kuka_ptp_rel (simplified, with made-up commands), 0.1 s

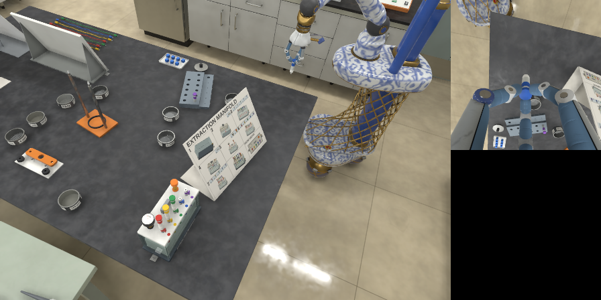R joints -20 40 31 64 -20 80 -3, 504 338 1104, 1 0 -100, 62 79 1, 14, tips 0 -15 146, 13 7 146, -14 8 146. Torso joints 574. Base. Camera 733 1583 1924, 4 -63 -78, -99 -10 4

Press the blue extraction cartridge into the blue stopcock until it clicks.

PTP_REL {A1 0.03, A2 0.18, A3 -0.02, A4 -0.23, A5 -0.01, A6 0.08, A7 -0.12}
GRIP(0.0)
SET_base({forward -5.7, left 17.6, turn_left -0.02})
